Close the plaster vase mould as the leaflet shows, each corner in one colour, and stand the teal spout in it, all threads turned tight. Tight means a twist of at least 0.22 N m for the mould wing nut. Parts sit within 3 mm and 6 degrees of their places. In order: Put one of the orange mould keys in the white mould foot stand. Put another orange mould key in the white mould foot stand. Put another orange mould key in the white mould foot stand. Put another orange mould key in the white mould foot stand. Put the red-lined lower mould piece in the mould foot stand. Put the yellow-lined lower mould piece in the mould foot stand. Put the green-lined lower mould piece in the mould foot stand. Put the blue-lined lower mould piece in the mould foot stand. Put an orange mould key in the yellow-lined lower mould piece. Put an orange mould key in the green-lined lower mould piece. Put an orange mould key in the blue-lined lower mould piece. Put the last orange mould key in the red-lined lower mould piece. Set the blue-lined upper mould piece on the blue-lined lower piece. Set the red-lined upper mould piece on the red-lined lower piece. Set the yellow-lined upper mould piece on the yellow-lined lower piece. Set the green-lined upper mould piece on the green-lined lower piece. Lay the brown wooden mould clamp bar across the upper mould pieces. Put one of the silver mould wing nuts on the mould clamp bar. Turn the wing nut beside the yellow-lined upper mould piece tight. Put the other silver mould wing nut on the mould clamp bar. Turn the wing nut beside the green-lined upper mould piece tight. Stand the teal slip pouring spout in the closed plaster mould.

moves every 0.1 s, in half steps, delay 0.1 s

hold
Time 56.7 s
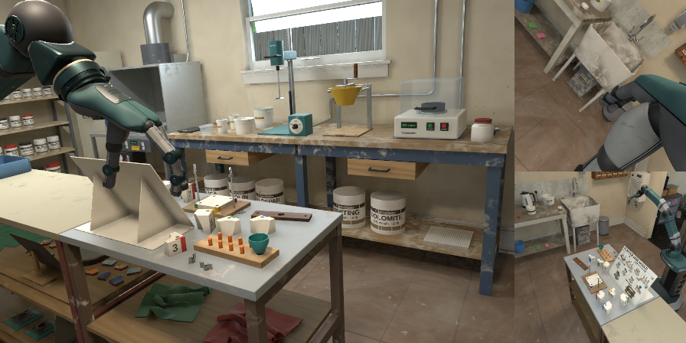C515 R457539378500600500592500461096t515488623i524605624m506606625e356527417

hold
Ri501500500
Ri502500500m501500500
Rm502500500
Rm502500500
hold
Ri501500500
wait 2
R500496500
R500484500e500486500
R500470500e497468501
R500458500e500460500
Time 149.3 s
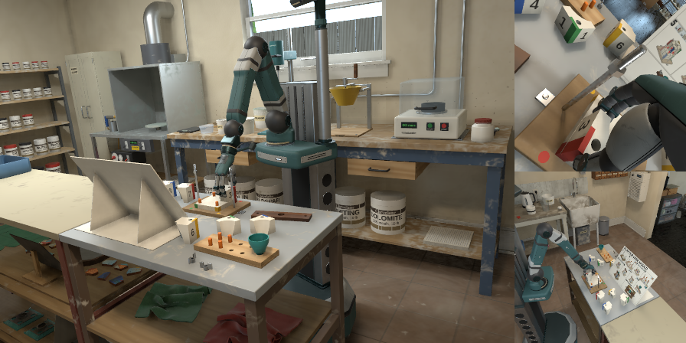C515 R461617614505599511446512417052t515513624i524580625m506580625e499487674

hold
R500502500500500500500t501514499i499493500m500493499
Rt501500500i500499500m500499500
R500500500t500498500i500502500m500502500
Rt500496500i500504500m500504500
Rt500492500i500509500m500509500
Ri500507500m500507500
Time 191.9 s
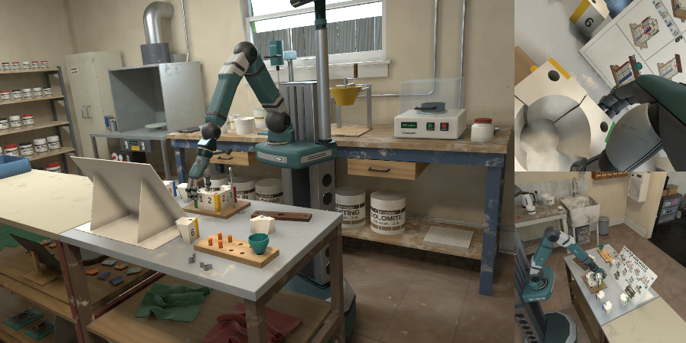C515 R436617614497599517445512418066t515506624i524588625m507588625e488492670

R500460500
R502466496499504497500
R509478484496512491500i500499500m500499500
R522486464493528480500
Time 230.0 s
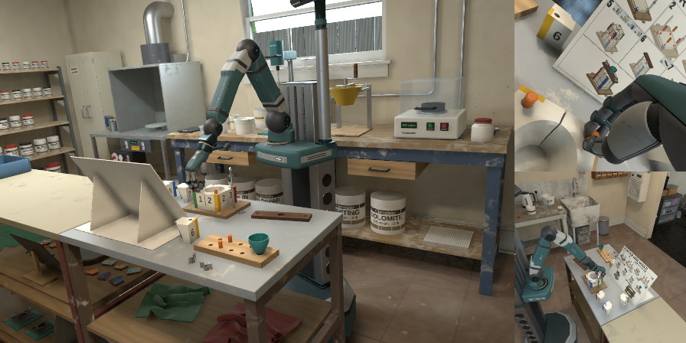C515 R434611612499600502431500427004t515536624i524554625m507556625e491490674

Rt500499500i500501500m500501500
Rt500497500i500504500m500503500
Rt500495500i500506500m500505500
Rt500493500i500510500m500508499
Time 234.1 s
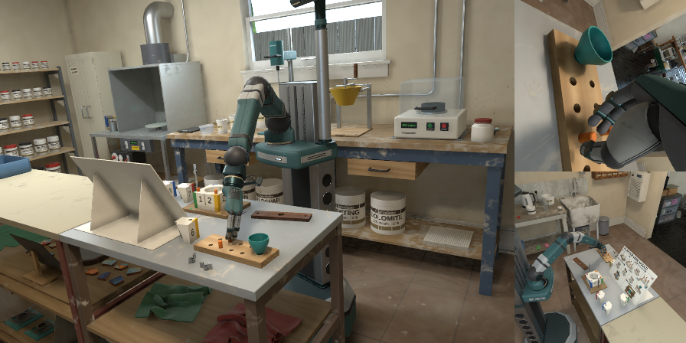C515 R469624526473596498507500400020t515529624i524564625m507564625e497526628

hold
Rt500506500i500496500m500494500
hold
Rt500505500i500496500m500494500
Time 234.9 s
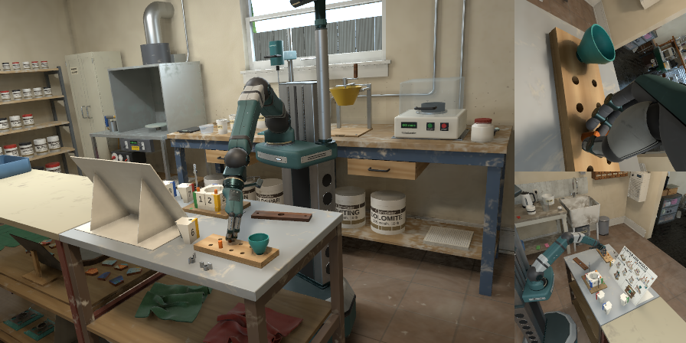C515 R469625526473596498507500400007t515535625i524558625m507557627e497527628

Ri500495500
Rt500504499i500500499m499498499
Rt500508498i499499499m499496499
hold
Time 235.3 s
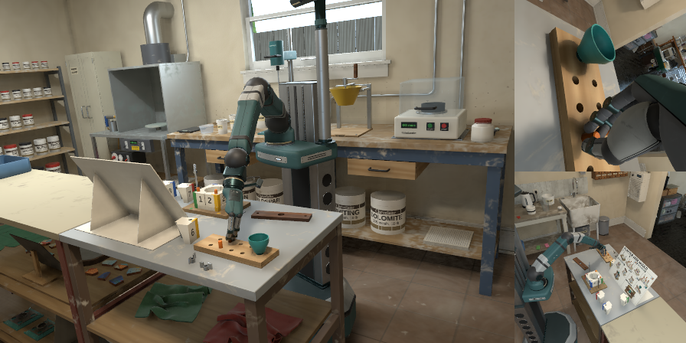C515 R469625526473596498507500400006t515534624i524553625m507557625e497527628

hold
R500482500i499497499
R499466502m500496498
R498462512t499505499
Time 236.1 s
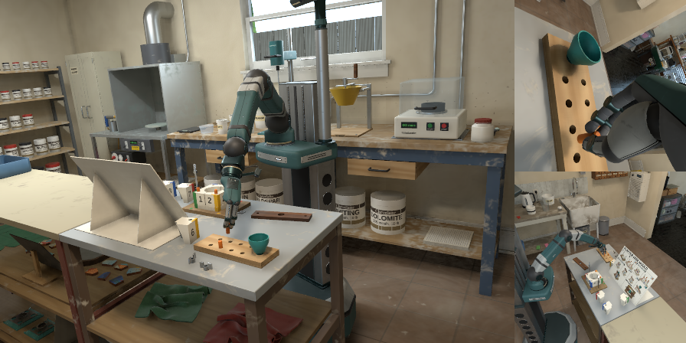C515 R467616532473596498506500400004t515536625i523554625m506556625e498517633

R478458595501510498500t499507498i500498499
R474464597503510499500t499508498m500496498
R473468599503510499500m500495498
R473470599503512499500
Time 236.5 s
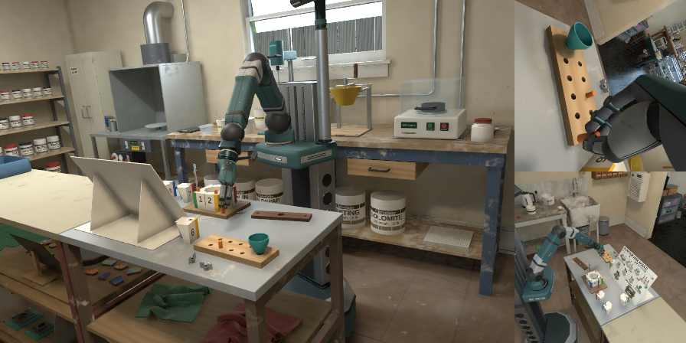C515 R464608549473596499500499400004t515536624i523554625m506556625e498502647

R472474601503512499500
R471478603503514499500
R471482603501514498500
R473486604502514501500
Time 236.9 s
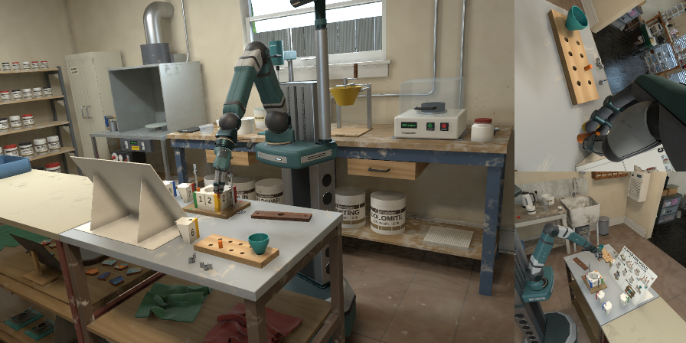C515 R458601574473596503490500401003t515537625i524554625m507556626e499492662

R472488605502516501500
R472492605503518499500
R474496606503518499500
R474502606502518501500
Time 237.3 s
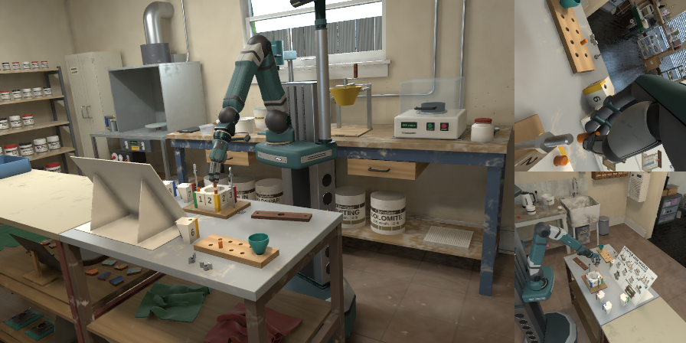C515 R453599596474596506478500402003t515537625i524554625m507556626e503486676

R475508607500520500500
R477516601500520500500
R480522591502518501500
R483524568502514501500
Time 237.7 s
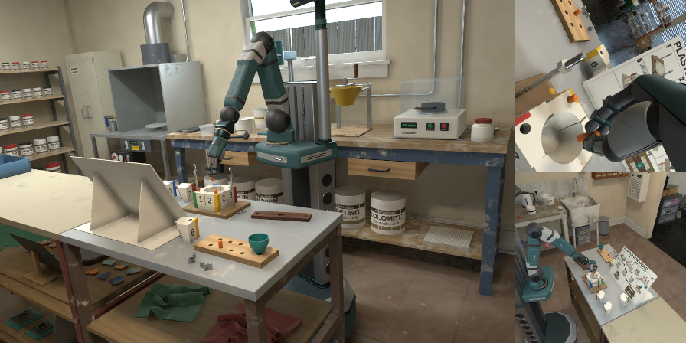C515 R449600618475596509465499406003t515537625i524554625m507556626e506483687

R487522541502510501500
R492514519t499506498i500499500
Rt499505498m499495498
R498500504
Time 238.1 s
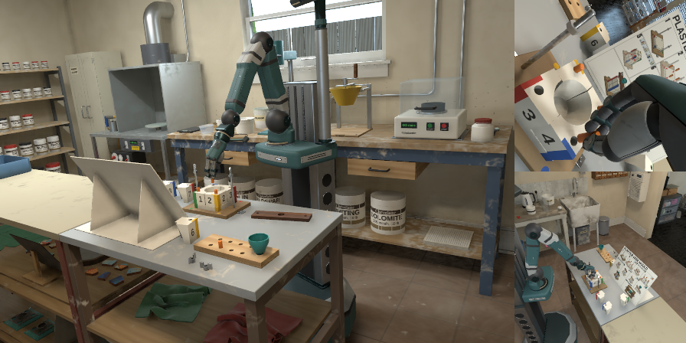C515 R447605628475596511458500409004t515537625i524554625m507556626e506483688

hold
hold
hold
R498502499500504496500
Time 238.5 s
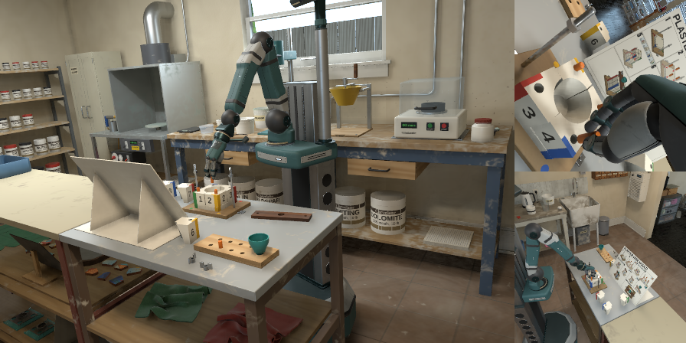C515 R446605629475596511458500409004t515536624i524554625m506556625e506483688

R498506499498510492500
R497506501498512492500
R499506502498510492500
R500510500498506495500
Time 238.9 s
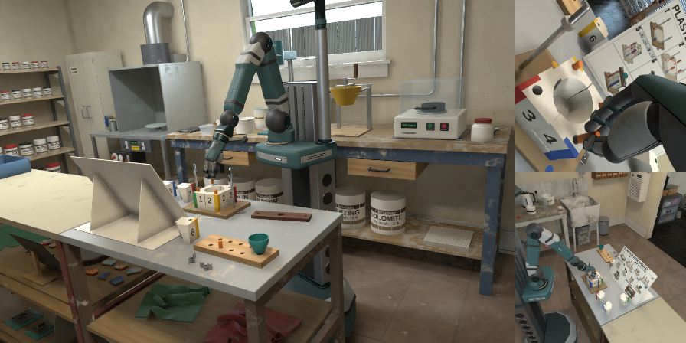C515 R446606628480597511453501412004t515536624i524554625m506556625e505483688

R500514500
R500514500
R499514502500500500500
R500514500
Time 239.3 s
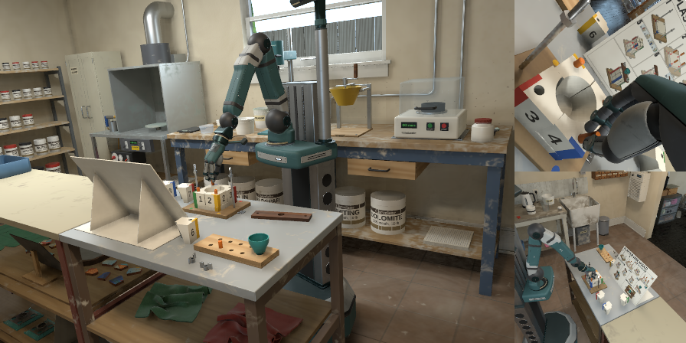C515 R446608628483598511450501413004t515536624i524554625m506556625e503484686

R500514500
R500508500
hold
hold
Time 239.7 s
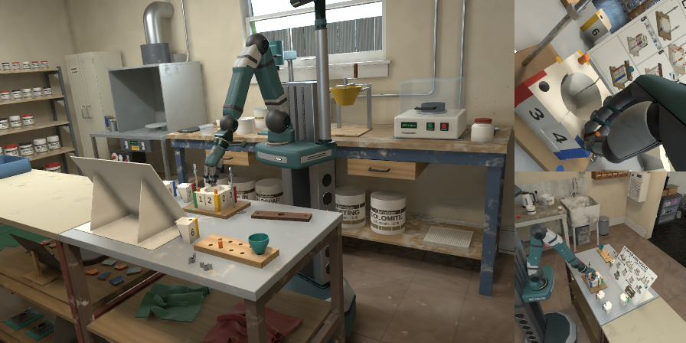C515 R446611629483598511450502413004t515536624i524554625m506556625e501485684

Rt499504499m500497499
Rt500501500i500499500m500499500
Rt500499500i500501500m500501500
Rt500497500i500504500m500503500
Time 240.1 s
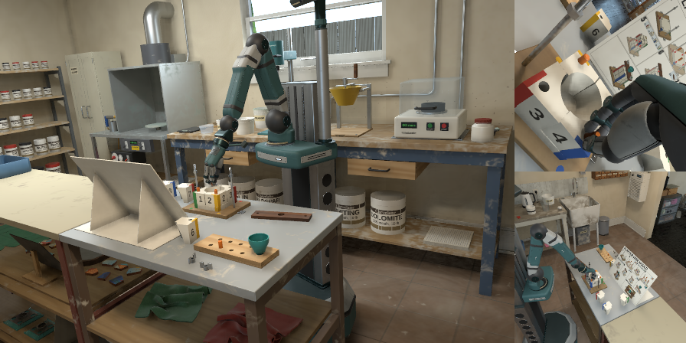C515 R446611629483598511450501413004t515536624i524554625m506556626e501485684

Rt500495500i500506500m500505500
Rt500493499i500509500m500507499
Rt500496500
Rm500503500
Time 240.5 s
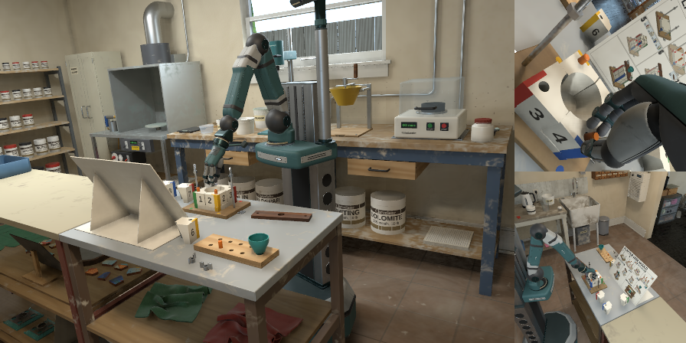C515 R446611629483598511450501413017t515530624i524561625m506563625e501485684

hold
Rt500501500
R500496500
R500480500
R501466498
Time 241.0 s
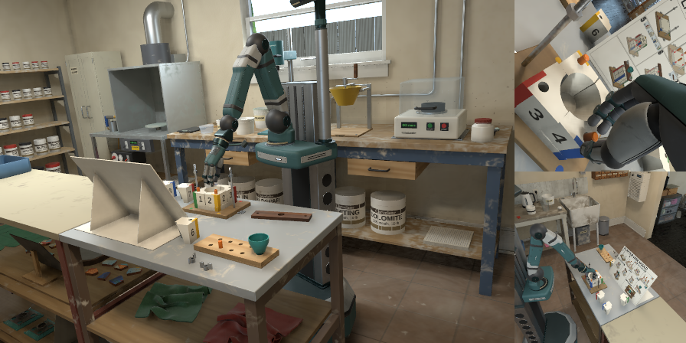C515 R446610629483598511450502413020t515530624i524564625m506565625e501484684

R503468486500498500500
R505476466499496497500
R506486435499492497500
R510492410497488496500
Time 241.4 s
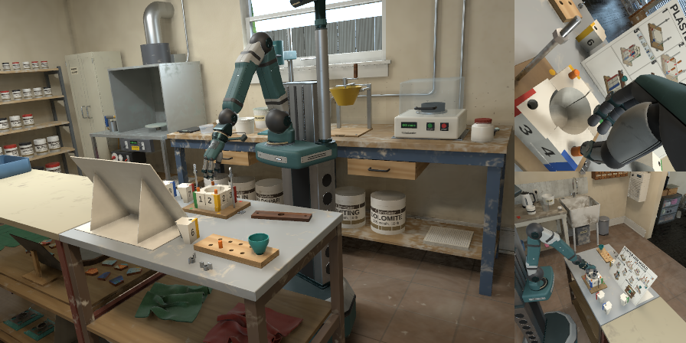C515 R447604623484598510453501412020t515530624i524564625m506565625e504483687

R515496397497488496500
R518498391496488495500
R519502390496488495500
R519504390496490495500
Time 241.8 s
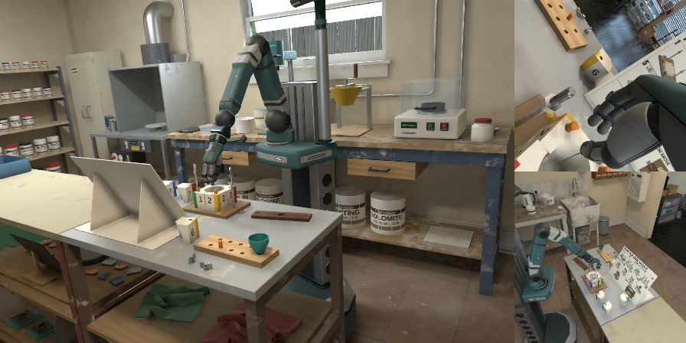C515 R450603601486599507461501408020t515530624i524564625m506565625e500486677

R518506389496492495500
R518506389496492495500
R519506390496492495500
R518508391496494495500
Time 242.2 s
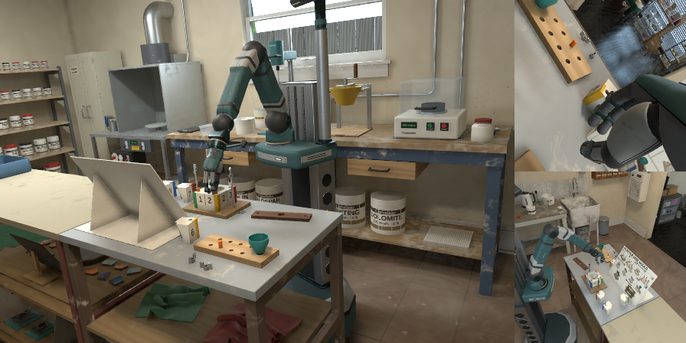C515 R453604577489599505467501406020t515530624i524564625m506565625e497492663

R518510391496496495500
R518512391496496495500
R517514393496496495500
R516516392
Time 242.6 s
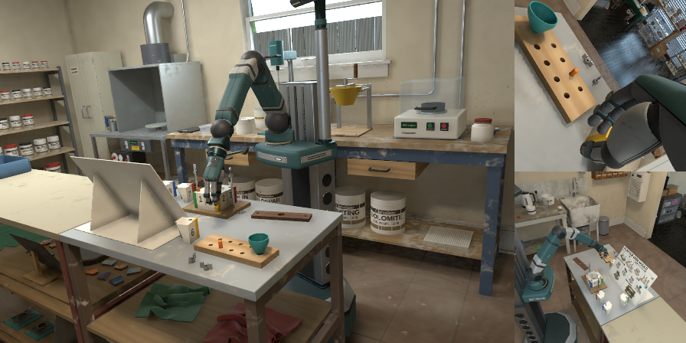C515 R456606557492600504470501405020t515530624i524564625m506565625e495502649

R515522394497498496500
R515526394497498496500
R515532397496498495500
R513536405
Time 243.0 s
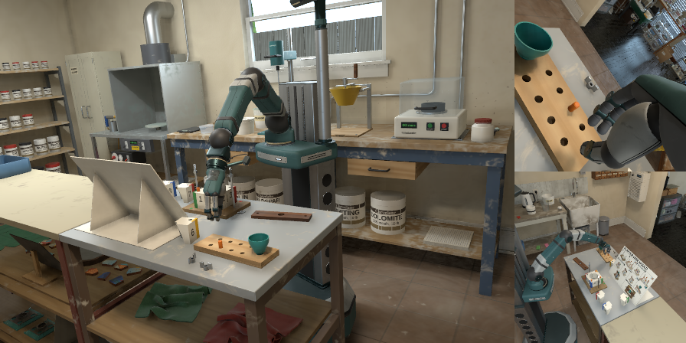C515 R460611531496600503472501404020t515530624i524564625m506565625e493518635

R509538430496500498500
R507534458496500498500
R504520480
hold
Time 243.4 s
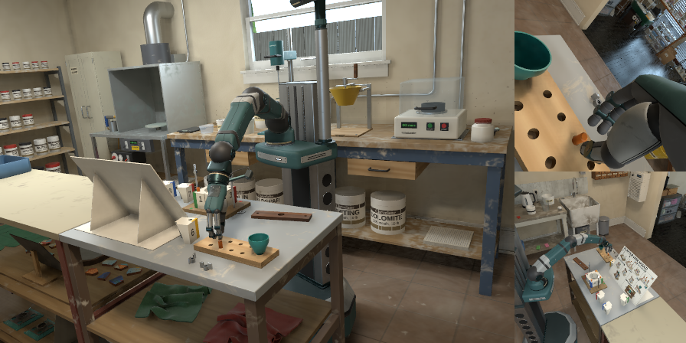C515 R462619518498600502473501404020t515530624i524564625m506565625e493535625

hold
hold
hold
R500512500
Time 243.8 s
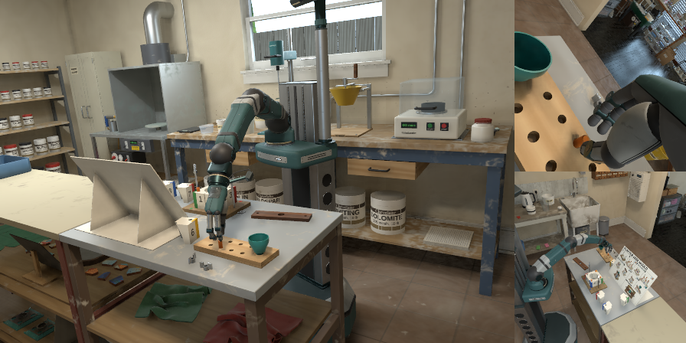C515 R462619517498600501473500404020t515530624i524564625m506565625e493536624

R499522502
R499526502
R499522502
R500514500
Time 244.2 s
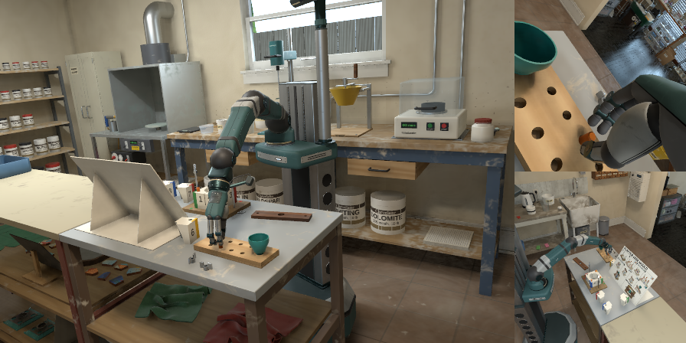C515 R462623517497600501472500404020t515530624i524564625m506565625e493538624

R500504500
hold
Rt500505500i500496500m500495500
hold
Rt500505500i500496500m500495500
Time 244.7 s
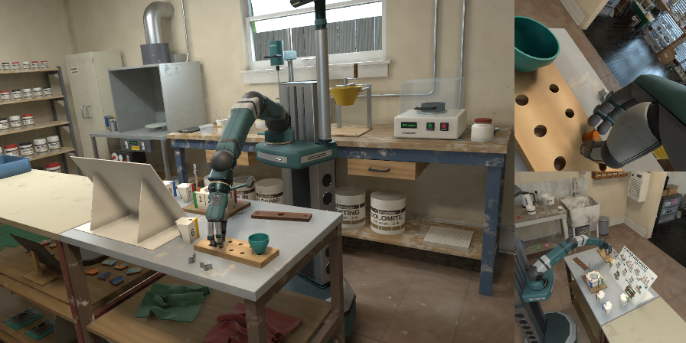C515 R462625517497600501472500404018t515531624i524563625m506564626e493539624

Rt500504500i500495500m500495500
Rt500504500m500495500
Rt500504500i500495500m500494500
Rt499500500i500495500m500499499
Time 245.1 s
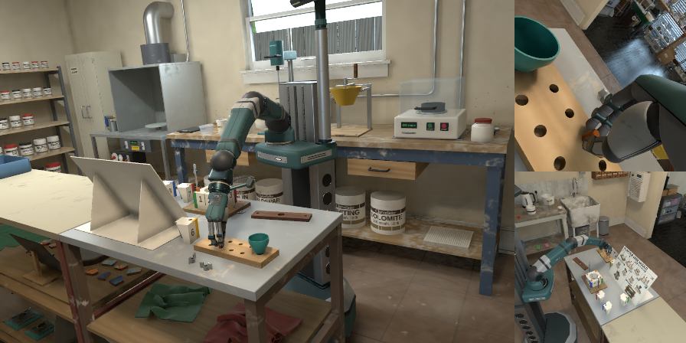C515 R462625517497600501472500404006t515536625i524557625m506557626e493539624

Ri500495500
Rt500505499i499499500m500497499
Rt501510498i499499499m500495499
hold
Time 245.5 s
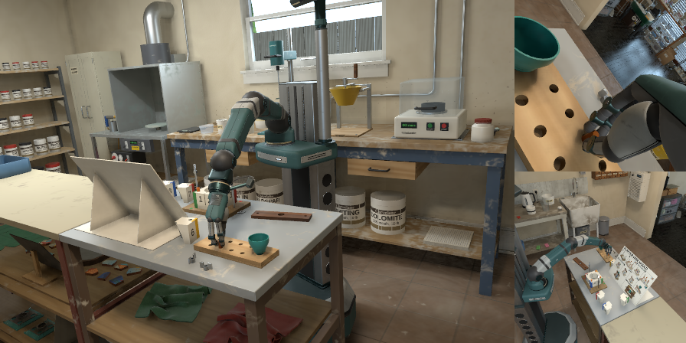C515 R462625517497600501472500404005t515535625i524554626m506556625e493539624

Rt501508498
Rt501507498i499497499m500495498
hold
hold
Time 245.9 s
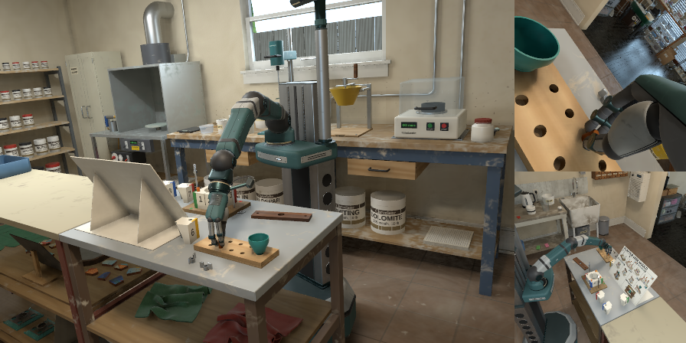C515 R462625517497600501472500404003t515537625i524555626m506556626e493539624

R500484500
R499468502t500507497
R499466511
R499474522500502500500t500508497
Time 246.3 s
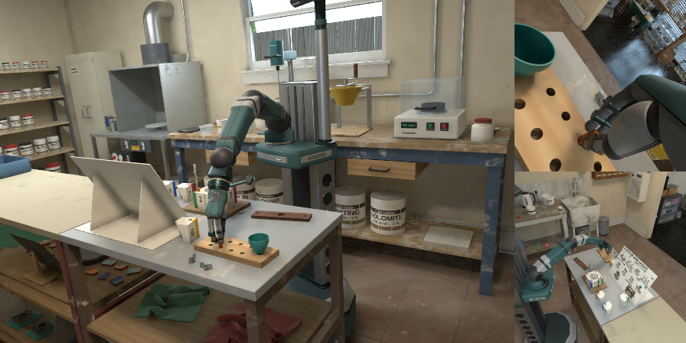C515 R462621517497600501472500404003t516537625i524555626m507556626e493537624

R495472547
R492468573500504500500
R490468593503506499500i499496498m500494497
R489470599503506499500t500509497
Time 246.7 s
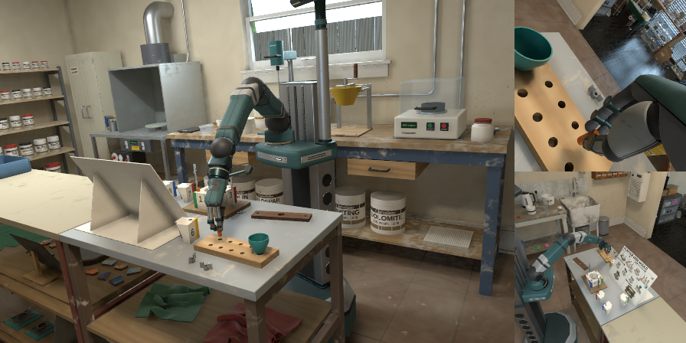C515 R461615527497600500471499404003t516537624i524555626m507556626e493524631

R490472602502508501500
R489474603503508499500
R489476603503508499500
R489476603503508499500
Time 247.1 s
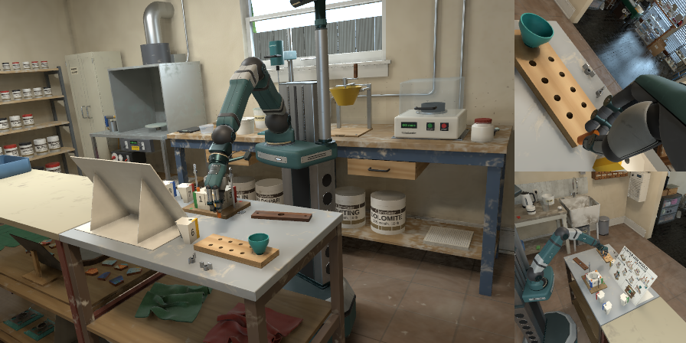C515 R459609549497600501465500406003t516537624i524555625m507555626e494506644

R489476603503510499500
R489474603503510499500
R487474602503510499500
R485472603503512499500
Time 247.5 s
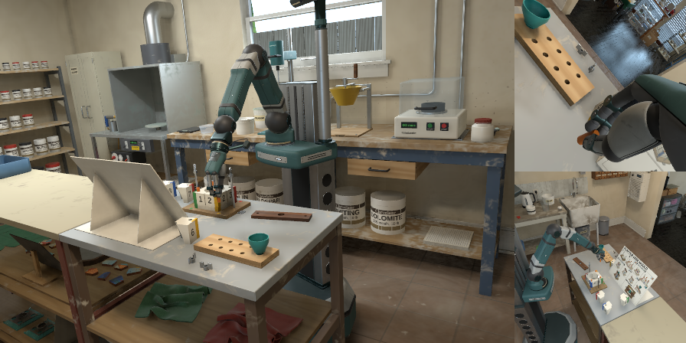C515 R457604572497600501459500409003t516537624i524555625m507555626e497494659

R486472604503512499500
R492474603503512499500
R505486603503510499500
R520500602502508501500
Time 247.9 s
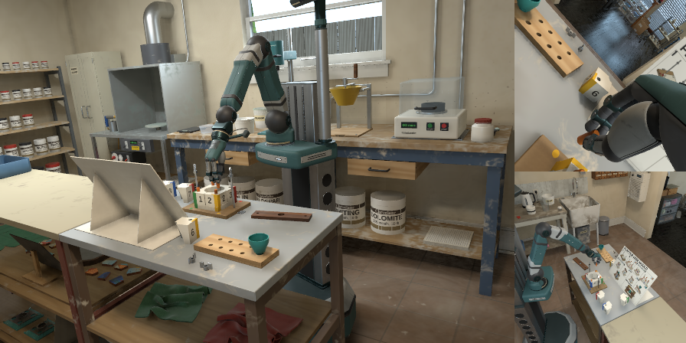C515 R455598594498600502451500413003t516537624i524555625m507555626e502486676

R530516591500506500500
R534528580500506500500
R526530557
R517526532501502498500
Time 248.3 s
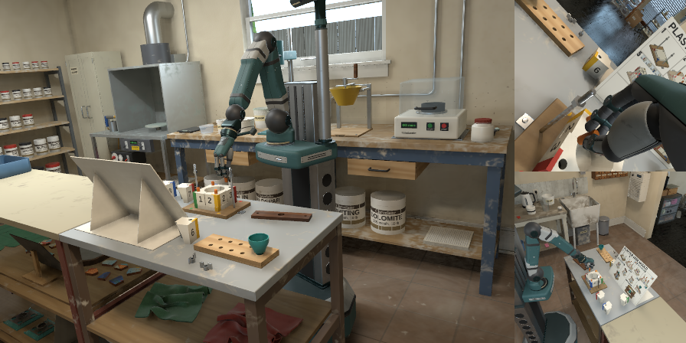C515 R462601614497600501446500416003t516537624i524555625m507555626e509483688

R507516513
hold
hold
hold
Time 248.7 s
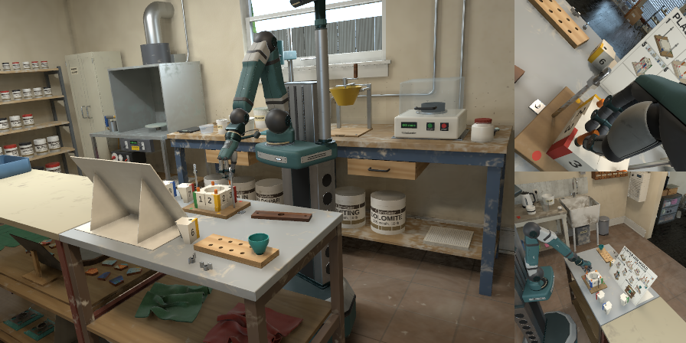C515 R464604618498600502446500416003t516537624i524555625m507555626e509482688

R500506500498492508500
R500514500499486515500
R499516502499490511500
R500514500
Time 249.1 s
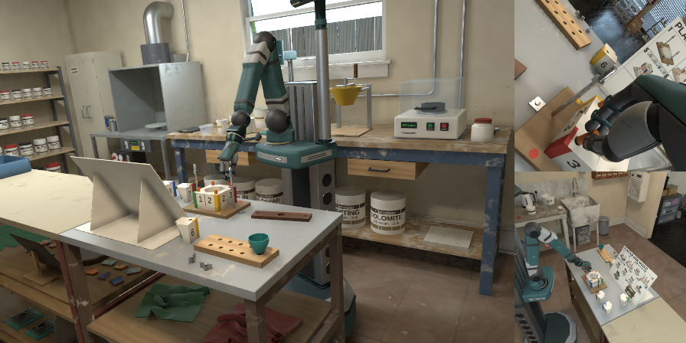C515 R464606618491600500451496413003t516537624i524555625m507555626e508483687

R500514500
R502516501i500497499
R500518500
R500516500
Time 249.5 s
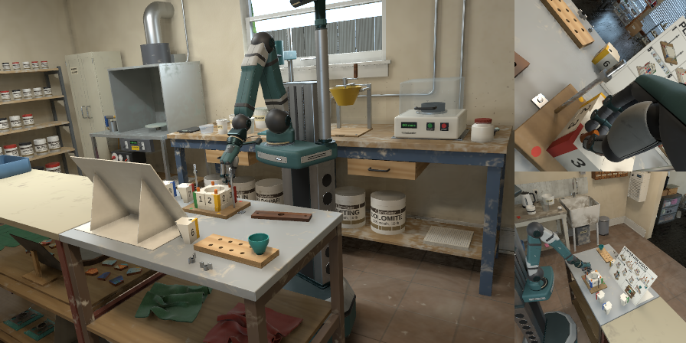C515 R464609618491600500452496413003t516537624i524555625m507555626e506483684

R500510500
hold
hold
Rt500507498i499498499m499495498
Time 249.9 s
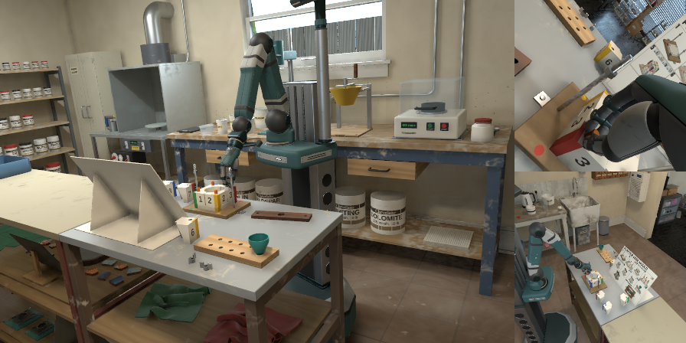C515 R464611618491600500452495413003t516537624i525555625m507555626e505484682

Rt500502500i500499500m500498500
Rt500499500i500501500m500501500
Rt500497500i500503500m500503500
R500500500t500495500i500505500m500505500
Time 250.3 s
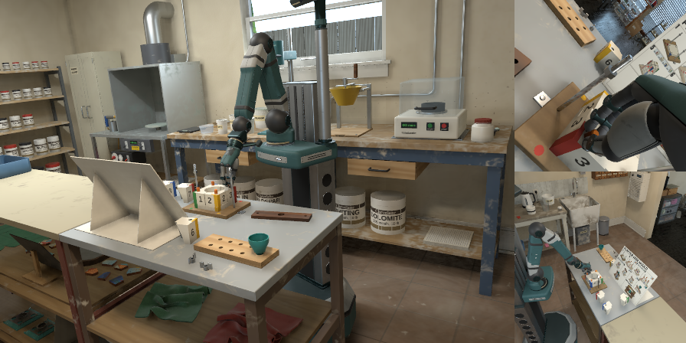C515 R464611618491600500452495413005t516536625i525556625m507556626e505484682

Rt500492500i500509500m500510499
Rt500495500i500507500m500507499
Ri499504500m500503499
hold
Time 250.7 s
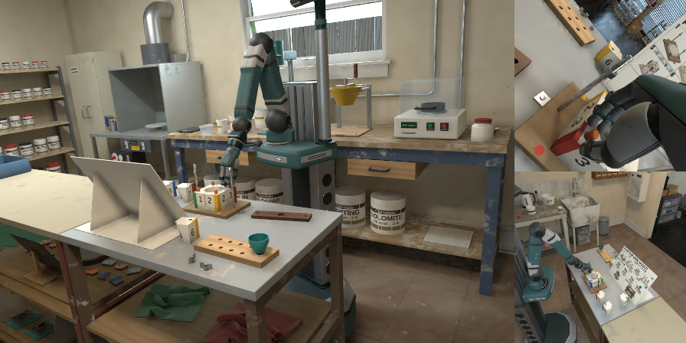C515 R464611618491600500452496413020t516529625i525563625m507565625e505484682

hold
R500496500t499501500
R500480500
R499464502
R487456511499510497500
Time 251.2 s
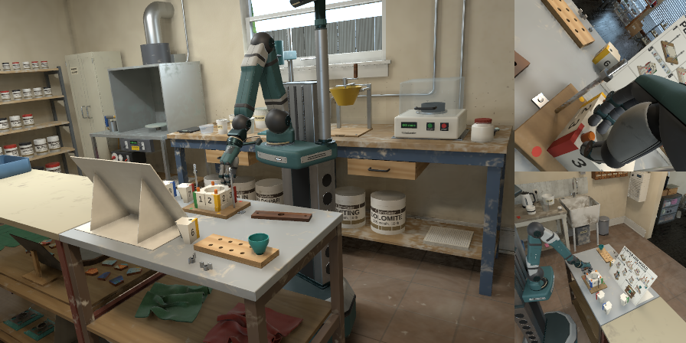C515 R464608618491600500452495413020t515530625i524564625m507565625e506484684

R471454520497520494500t500498500i500502500m499502500
R458456532494530490500
R449460538493536487500t500495500i500504500m500504500
R446464541492538489500
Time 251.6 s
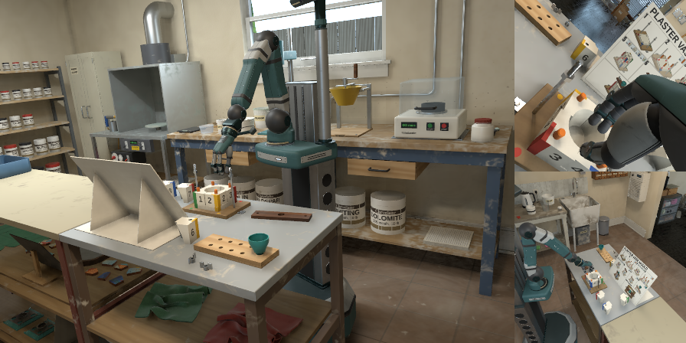C515 R457599623497600498437496422023t515528625i524566625m506566625e511482693

R445468543491538491500t500495500i500504500m500504500
R446474545491538491500
R445478547489540492500t500495500i500505500m500505500
R442484548488540493500
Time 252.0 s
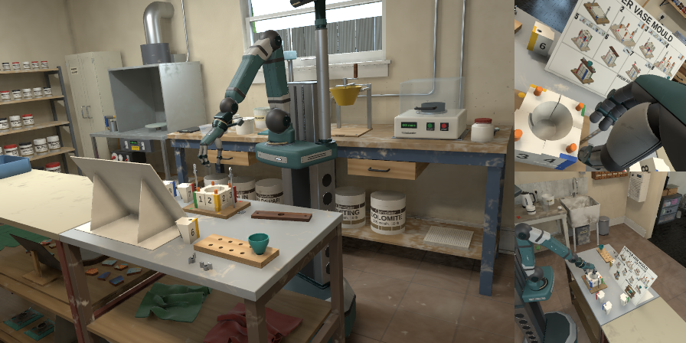C515 R447592631503599490417497444033t515523625i524571625m506571625e515481698

R443490551487540495500t501495500i500505500m500505500
R443498551487540495500
R441504550486540497500t500495500i500504500m500504500
R440510547486538497500i500503500m500503500
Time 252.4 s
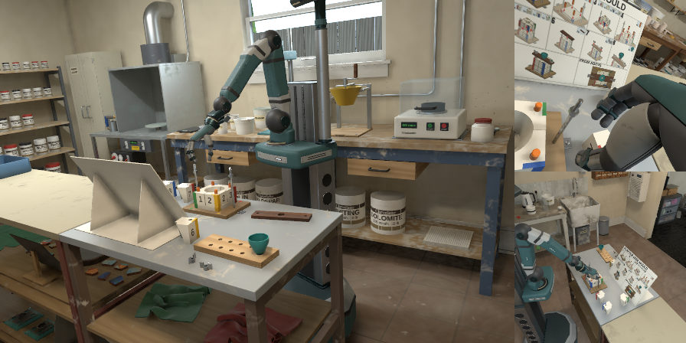C515 R435590640504598478404497471043t515518625i524576625m506576625e515481699

R438512546486536497500t500495500i500504500m500504500
R439516544486536497500i500504500m500503500
R438518542484536496500t500495500i500505500m500505500
R438520539484534496500
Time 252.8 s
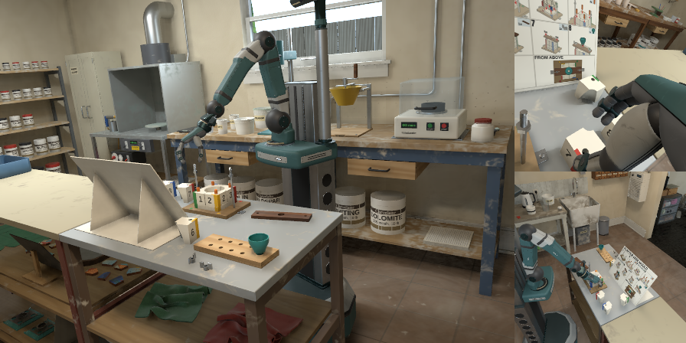C515 R422593648500594466400499498053t515513625i524581625m506581625e509482696

R438522539486532497500t500495500i500505500m500505500
R440526538486530497500
R440528538486530497500t500495500i500505500m500505500
R441528536485530499500i500503500
